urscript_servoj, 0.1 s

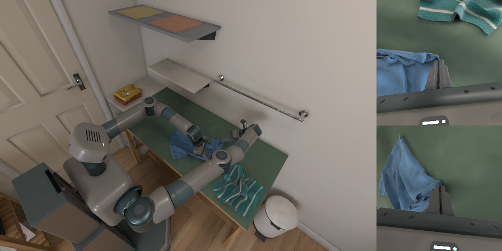R joints 88 17 -100 18 -42 95 -48, 789 -198 30, -16 62 -76, 71 -47 -53, 3. L joints 93 3 -95 92 -97 62 -156, 585 -210 28, 16 -39 -91, -92 -38 0, 3. Torso joints 536. Base. Camera 44 -499 995, 52 45 -73, 67 -75 2
servoj([1.5434, 0.2946, -1.7374, 0.3223, -0.7336, 1.6537, -0.8340]) # right
rq_move(248) # right
servoj([1.6298, 0.0452, -1.6595, 1.6015, -1.6964, 1.0807, -2.7177]) # left
rq_move(249) # left
set_torso([0.536])
set_base([0.000, 0.000, 0.0000])

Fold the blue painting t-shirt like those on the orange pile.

servoj([1.5434, 0.2943, -1.7374, 0.3214, -0.7335, 1.6530, -0.8332]) # right
rq_move(253) # right
servoj([1.6274, 0.0451, -1.6567, 1.5997, -1.6890, 1.0787, -2.7299]) # left
rq_move(245) # left
set_base([0.000, 0.000, -0.0006])
